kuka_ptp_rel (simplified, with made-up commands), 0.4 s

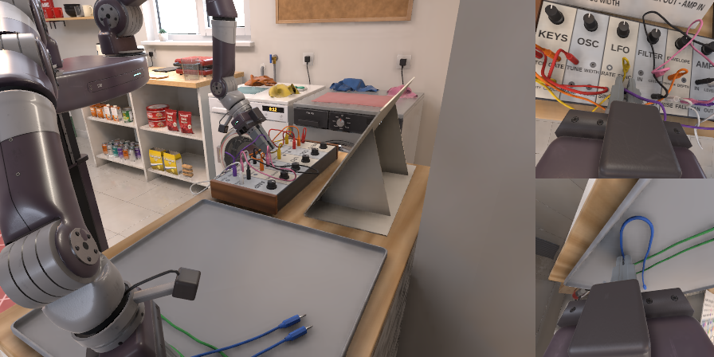R joints 50 95 4 31 30 50 80, 488 -561 883, 34 19 -92, -51 86 -1, 2. L joints 1 49 38 97 -21 -46 -3, 489 134 938, 61 -25 -75, -38 -92 0, 10. Torso joints 881. Base. Camera 655 -826 1286, -16 89 -42, 99 16 -3

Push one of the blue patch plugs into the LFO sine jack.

R: PTP_REL {A1 -1.92, A2 -21.24, A3 15.88, A4 15.96, A5 -0.25, A6 -20.35, A7 -22.89}
R: GRIP(0.0)
L: PTP_REL {A1 0.14, A2 2.21, A3 0.09, A4 -1.90, A5 -0.05, A6 -0.30, A7 -0.14}
L: GRIP(0.2)
